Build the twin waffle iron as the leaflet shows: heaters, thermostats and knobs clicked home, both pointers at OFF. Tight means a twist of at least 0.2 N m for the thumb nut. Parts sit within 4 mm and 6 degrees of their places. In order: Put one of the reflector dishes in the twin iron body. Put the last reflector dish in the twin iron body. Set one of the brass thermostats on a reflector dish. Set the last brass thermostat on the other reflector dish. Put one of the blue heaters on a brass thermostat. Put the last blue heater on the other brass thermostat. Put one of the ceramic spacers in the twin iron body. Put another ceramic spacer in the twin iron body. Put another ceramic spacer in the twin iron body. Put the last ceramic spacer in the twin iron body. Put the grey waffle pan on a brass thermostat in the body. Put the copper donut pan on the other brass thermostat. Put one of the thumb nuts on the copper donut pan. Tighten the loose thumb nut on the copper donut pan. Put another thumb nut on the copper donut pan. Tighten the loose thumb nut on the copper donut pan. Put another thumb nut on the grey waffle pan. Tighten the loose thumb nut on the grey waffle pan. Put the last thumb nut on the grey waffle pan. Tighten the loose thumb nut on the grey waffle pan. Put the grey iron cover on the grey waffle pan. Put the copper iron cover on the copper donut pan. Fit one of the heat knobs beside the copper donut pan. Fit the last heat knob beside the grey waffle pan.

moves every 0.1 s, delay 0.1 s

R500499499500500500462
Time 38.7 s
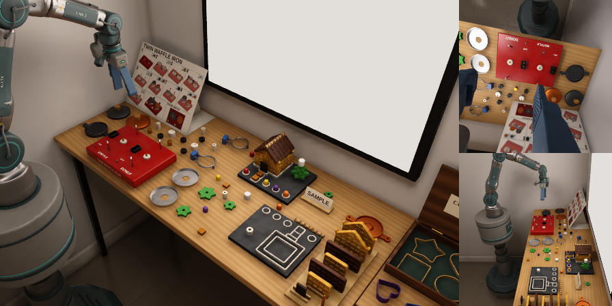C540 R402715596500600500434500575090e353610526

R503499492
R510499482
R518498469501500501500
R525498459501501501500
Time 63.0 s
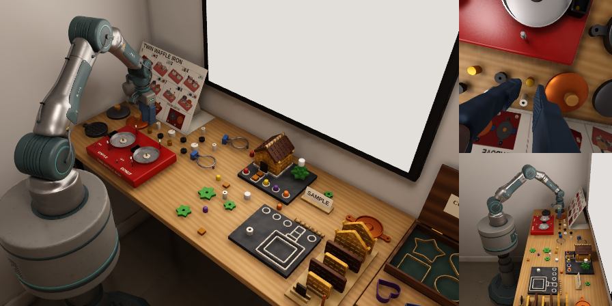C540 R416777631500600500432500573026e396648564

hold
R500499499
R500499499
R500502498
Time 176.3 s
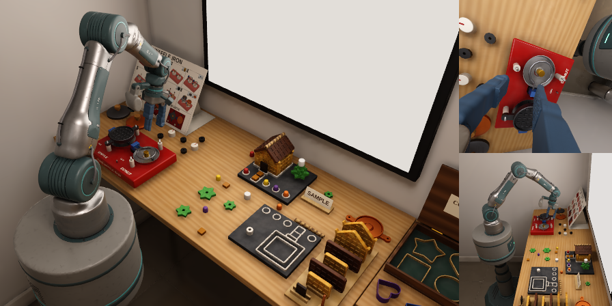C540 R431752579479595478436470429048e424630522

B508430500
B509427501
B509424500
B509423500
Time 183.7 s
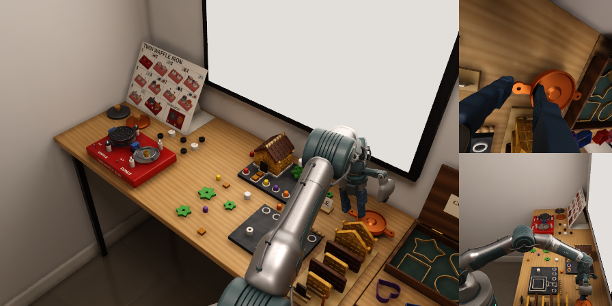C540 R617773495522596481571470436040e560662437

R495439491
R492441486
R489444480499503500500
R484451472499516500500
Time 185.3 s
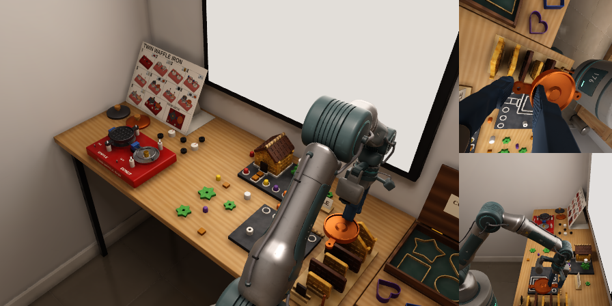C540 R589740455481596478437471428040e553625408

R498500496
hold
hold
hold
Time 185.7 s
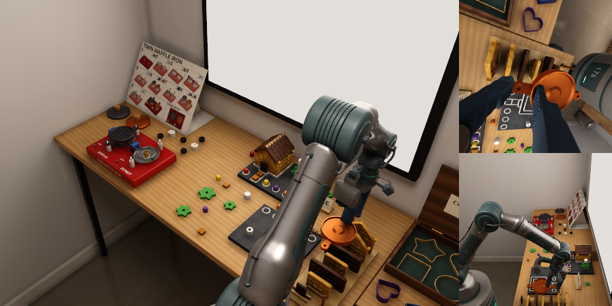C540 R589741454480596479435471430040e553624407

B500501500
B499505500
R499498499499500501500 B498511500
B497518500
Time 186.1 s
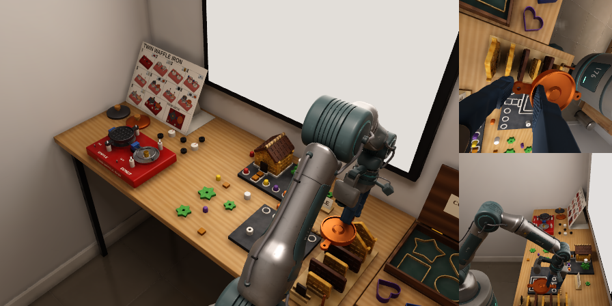C540 R588741455480596478435470430040e552625408

B496524500
B495529500
B495535500
B494541501
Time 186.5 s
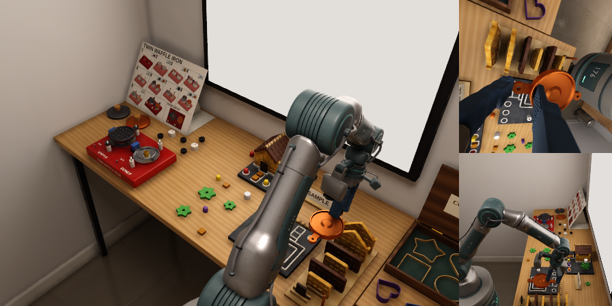C540 R579741462479595478435470430040e543625415

B493546501
B492551501
B491555500
B490560500
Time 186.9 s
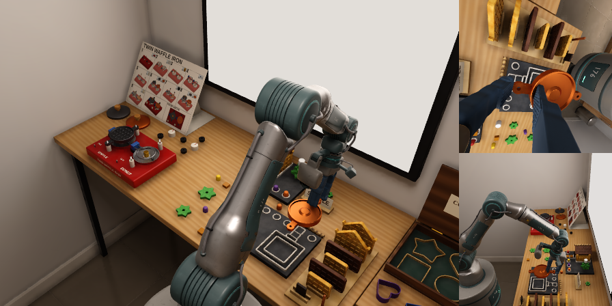C540 R563741475479595478435470430040e527625428

B489564500
B489568501
B489570501
B489573501
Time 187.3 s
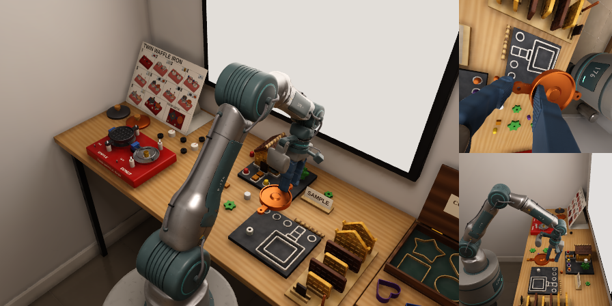C540 R541741492480595478435470430040e506625445

B488575500
B488577500
B487578501
B487579501
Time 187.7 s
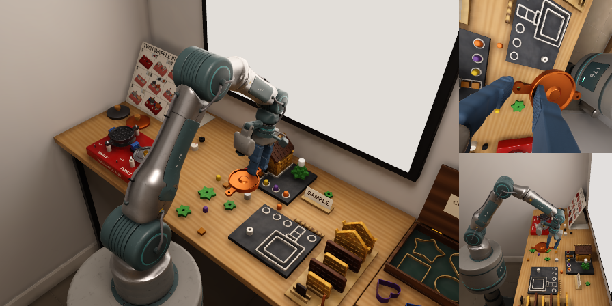C540 R517741511480595478436470430040e482625465

B487579501
B488579500
B488578501
B488577501
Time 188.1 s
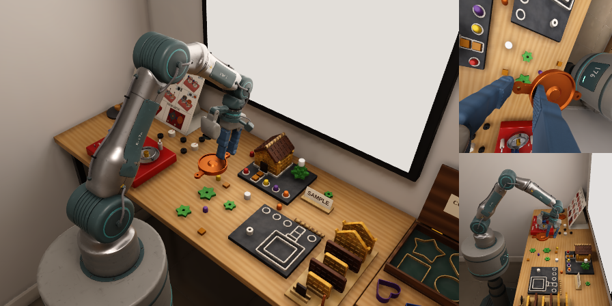C540 R491741532480595478436470430040e456625485

B488575501
B488573500
B488570500
B489567500
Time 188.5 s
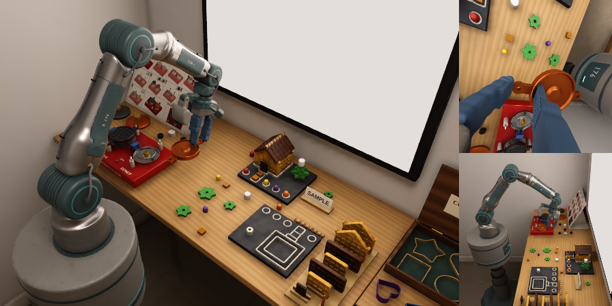C540 R468741550480595478436470430040e433625503

B490564501
B491560501
B491556501
B492551500
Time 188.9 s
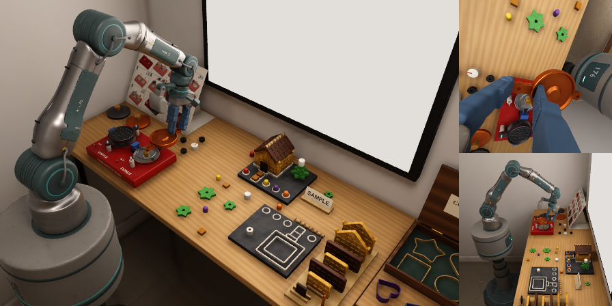C540 R448741566480595478436470429040e413625519

B493546500
B494540500
B494535500
B495529500
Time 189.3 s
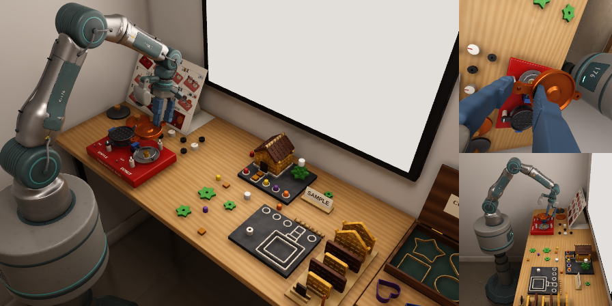C540 R435741577480595478436470429040e400625530

B496524500
B497517501
B498511500
B499505500
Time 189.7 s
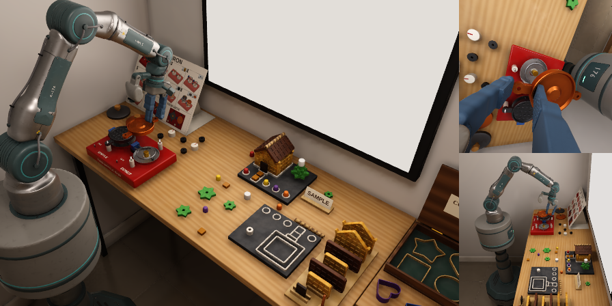C540 R428741581480595478436470429040e394625534

hold
hold
R503502495
R507509491
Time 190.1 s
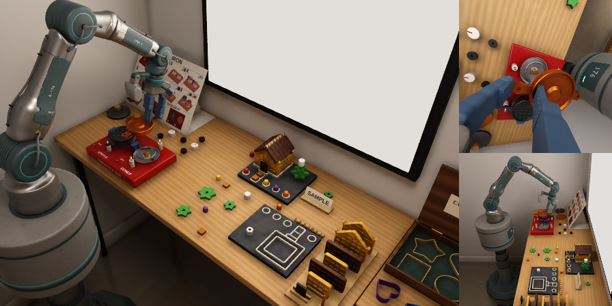C540 R428741581480595478436470429040e393625534

R507523490
R504534494
R501536497
R500530499
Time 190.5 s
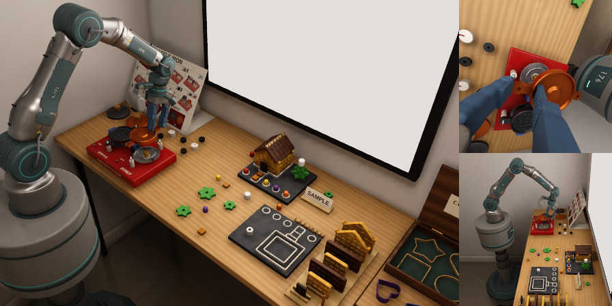C540 R431754579479595478436470429040e398630538

R499521498
R499515498
hold
R500501499
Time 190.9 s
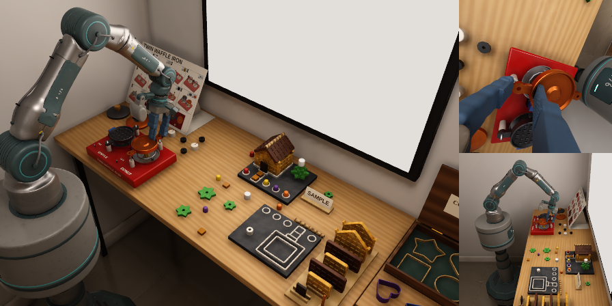C540 R431761578480595478436470429040e400633540

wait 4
R499498500
hold
hold
R499498499
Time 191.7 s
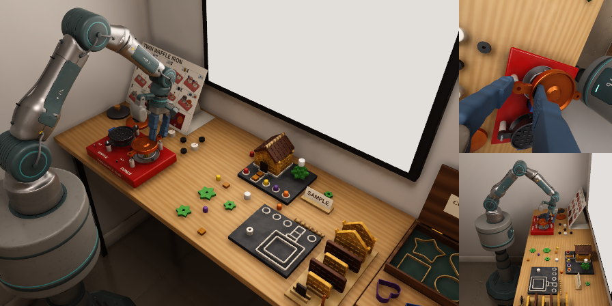C540 R431761579480595478436470429040e400633541

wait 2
R499499501500501499500
R499501503
R499501503
R499501502
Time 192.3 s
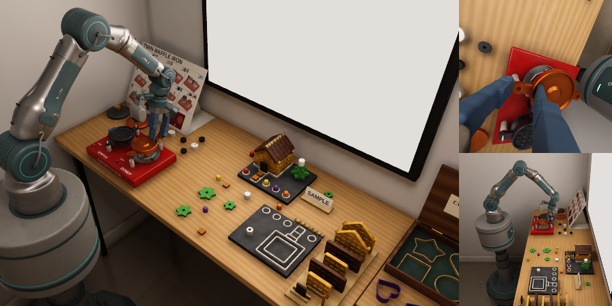C540 R430762580481596478435471430040e400634541

R499500500
R499500499
R500500499
R500500499
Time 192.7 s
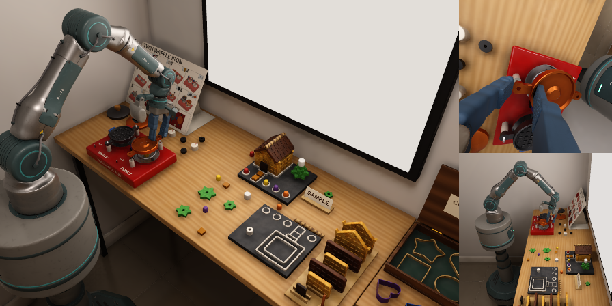C540 R430763580481596478435471430040e400634542

R500500499
R499500499
R499500499
R499500499500500500500
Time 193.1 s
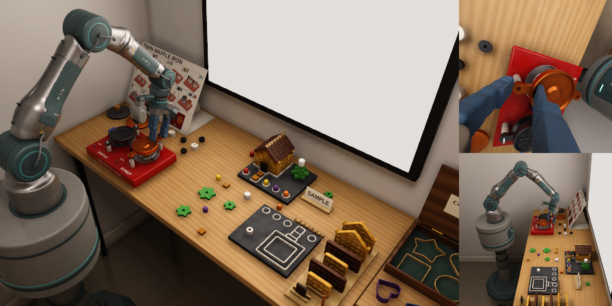C540 R430764580481596478435471430040e400635542

hold
hold
R500498499
hold
hold
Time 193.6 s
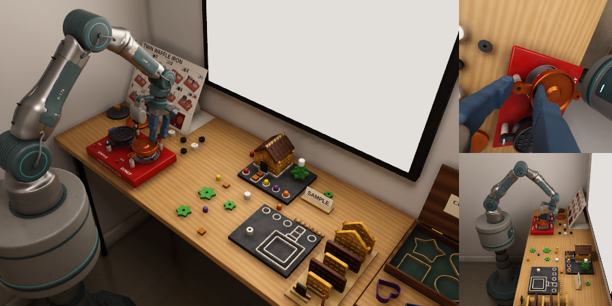C540 R430764580481596478435471430040e401635542

R499499499
R499500499
R499501499
R500501499
hold
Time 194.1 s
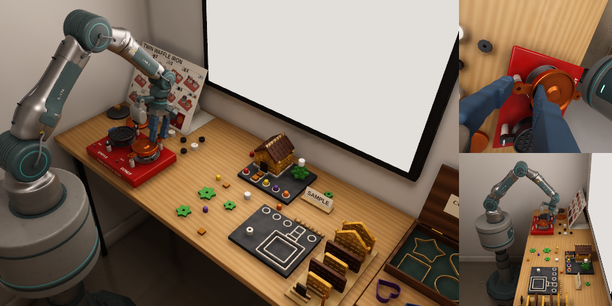C540 R430765580481596478435471430040e401635543

hold
hold
R499499498
R499500498
hold
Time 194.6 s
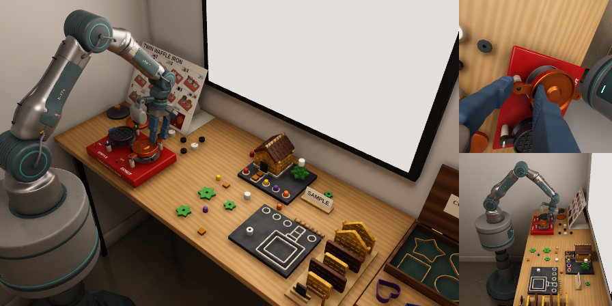C540 R430765580481596478435471430040e401636543

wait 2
R500499499
R500500499
R501500499
R501499498
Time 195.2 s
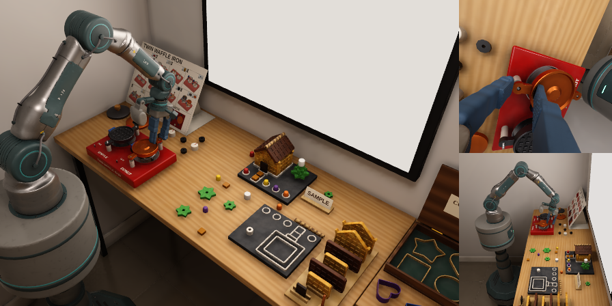C540 R430766580481596478435471430040e401636543

R500499500
R498499501
R498499499
R498499497
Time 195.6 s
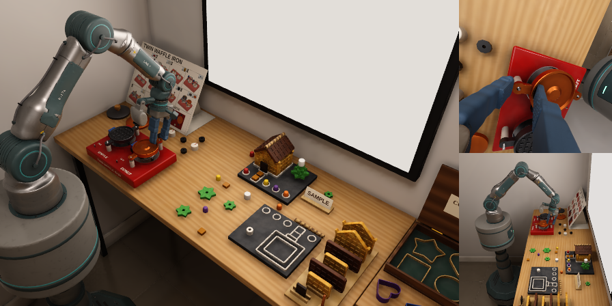C540 R430766580481596478435471430040e401636543

R500498498
R501498500
R500498500
R498499499
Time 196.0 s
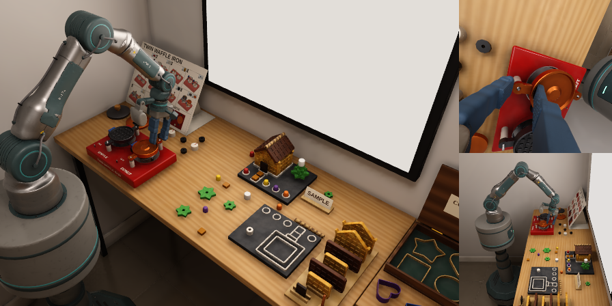C540 R431767580481596478435471430040e402636543

R499499498
R501498498
R501498499
R499498501
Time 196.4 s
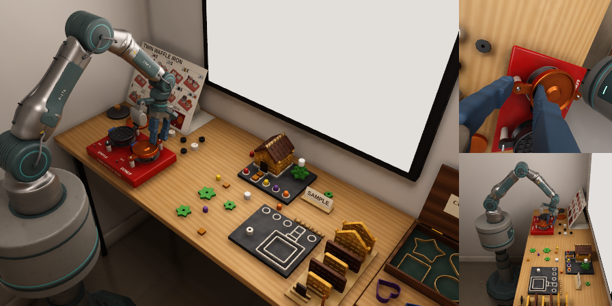C540 R431767580481596478435471430040e402636543

R498499499
R498499497
R499499497
R500499499
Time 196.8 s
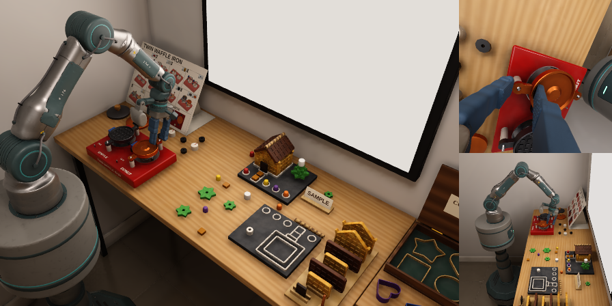C540 R430767580481596478435471430040e401636543

hold
hold
hold
R500500499
R500502499
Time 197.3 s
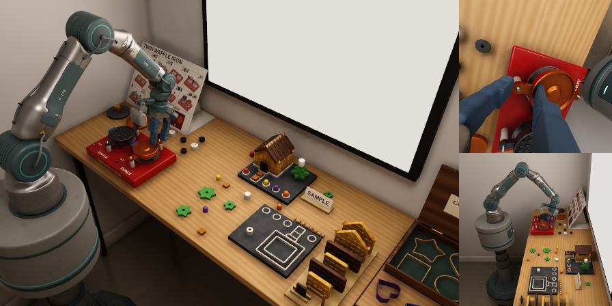C540 R430767580481596478435471430040e402637544

R499502499
R499500499500500500510
R499500499500500500508
hold
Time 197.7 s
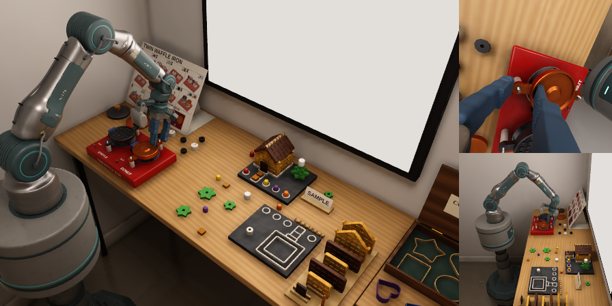C540 R430768580481596478435471430041e402637544

hold
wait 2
R499499498
R498497497
R498488497
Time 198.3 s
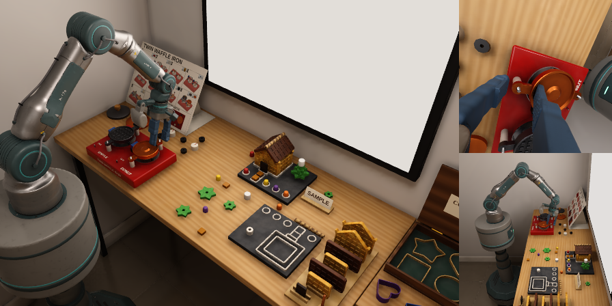C540 R430768580481596478435471430048e402637544

R502478499501498499500
R518475504504489498500
R536480509506479496500
R549491513509470495500
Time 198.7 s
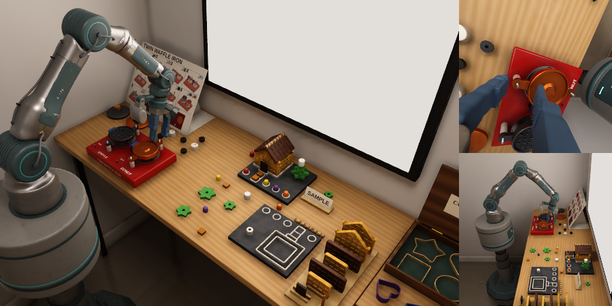C540 R434761581484597480442474423048e401634541

R552502514511465495485
R546517512512463496500
R537528510512465497500
R523535506510471499500
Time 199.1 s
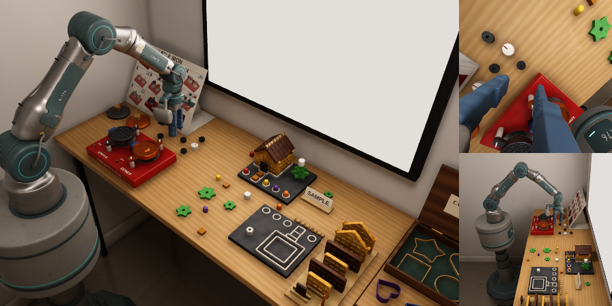C540 R454764586497599490483489402048e407638541

R512533504508478499500
R504526501506485499500
R500517500504491499500
R499508499502496500500
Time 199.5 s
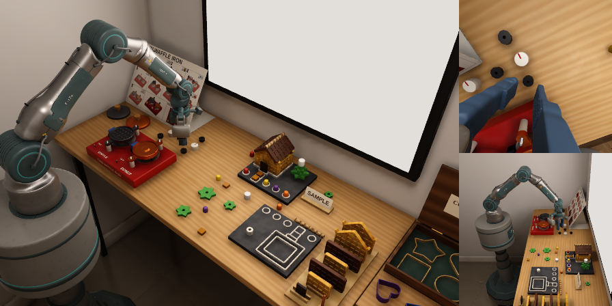C540 R459776588500600499512499401033e412643542

R499503500
hold
hold
hold
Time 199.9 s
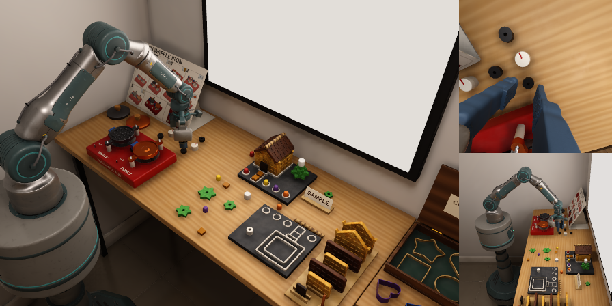C540 R459778588500600500514500401033e412644542

R499504499
R500511500500499500500
R500519500
R500522500
R499519499500500499500
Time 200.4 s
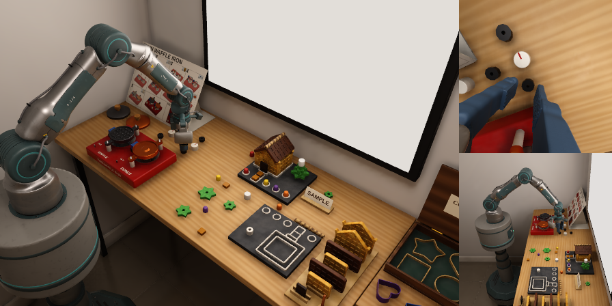C540 R459783588499600500515500401033e414649544

R499514499
R499506499
R499502499
hold
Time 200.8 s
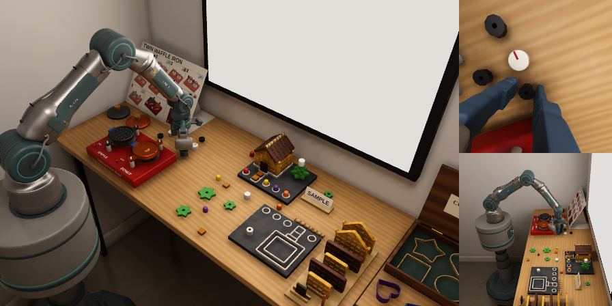C540 R459789588500600500515500401033e415651545

R499499499500500500478
hold
hold
hold
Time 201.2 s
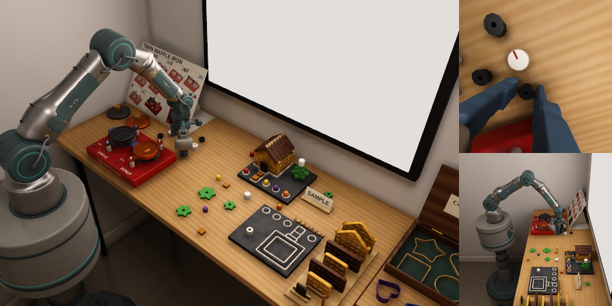C540 R459789588500600500515500401024e415651545

hold
hold
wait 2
R500486500
R499472499500499500500
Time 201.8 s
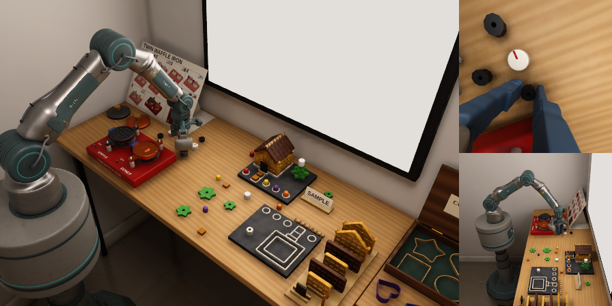C540 R459789588500600500515500401024e415650545

R496455497500496500500
R490448493500492500500
R480448486500489500500
R470456478500487501500
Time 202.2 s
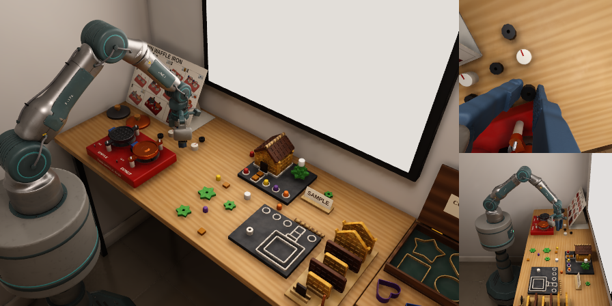C540 R456771587501600500522500402024e407636538

R461468471500486501500
R455479468500486501500
R451489466499485500500
R451495465499485500500
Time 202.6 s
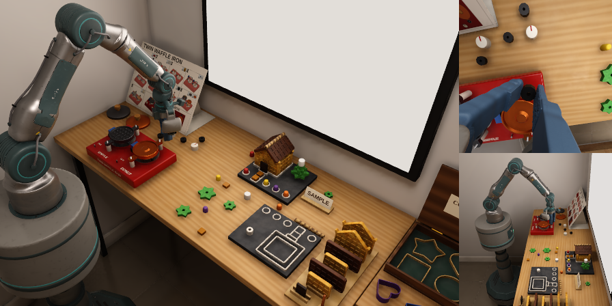C540 R440760575501600501540501408024e395622529

R451499465499486501500
R453501466500488501500
R459503471500490501500
R467504476500492501500
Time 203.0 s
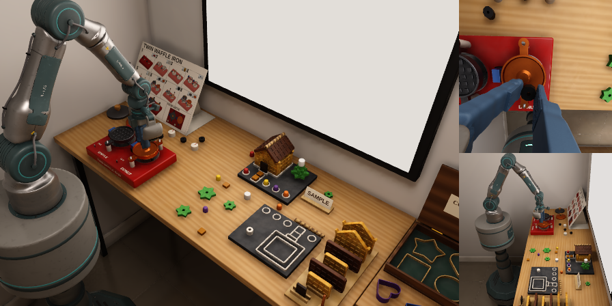C540 R421760562501600501557500418024e386615522

R478507484
R488509490499498500500
R495507496
R498502499500499500500
